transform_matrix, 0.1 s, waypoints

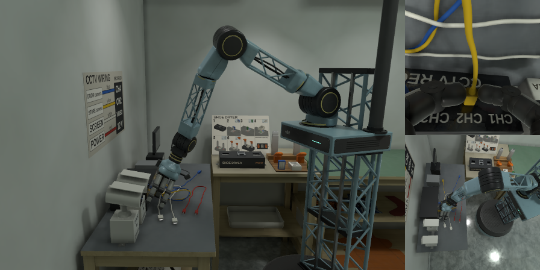R 776 -162 47, 48 -4 -88, 19 98 6, 12, tips 0 -19 157, 30 95 176, 0 16 160, -30 95 176. Camera 1002 1164 611, -31 -93 -21, -95 32 1
matrix: -0.856 0.190 0.481 0.776 0.195 0.980 -0.041 -0.162 -0.479 0.059 -0.876 0.047; gripper: 0.012; thumb: 0.000 -0.019 0.157; index: 0.030 0.095 0.176; middle: 0.000 0.016 0.160; ring: -0.030 0.095 0.176

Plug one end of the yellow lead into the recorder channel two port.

matrix: -0.855 0.201 0.478 0.763 0.204 0.978 -0.045 -0.157 -0.477 0.059 -0.877 0.054; gripper: 0.020; thumb: 0.000 -0.023 0.157; index: 0.030 0.102 0.172; middle: 0.000 0.019 0.159; ring: -0.030 0.102 0.172
